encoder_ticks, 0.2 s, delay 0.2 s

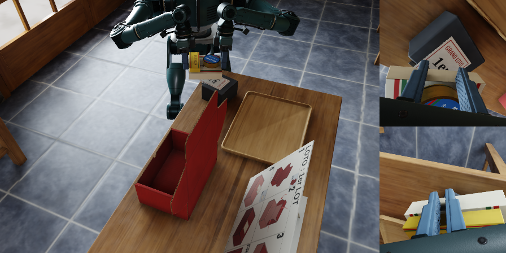R joints 84 22 -63 102 -105 110 167, 468 -60 148, 25 4 -97, -97 7 -25, 9. L joints 89 31 -68 107 -98 104 163, 460 96 148, 24 -5 -97, 97 1 24, 38. Torso joints 267. Base. Camera 1583 -24 925, -70 -2 -71, 1 100 -4
3005,2301,1331,3212,855,3296,3948,9,3057,2403,1271,3265,931,3231,3900,38,267,0,0,2048

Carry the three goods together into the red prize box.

3002,2296,1339,3217,858,3279,3954,10,3053,2400,1279,3269,935,3212,3900,38,267,3,-12,2051
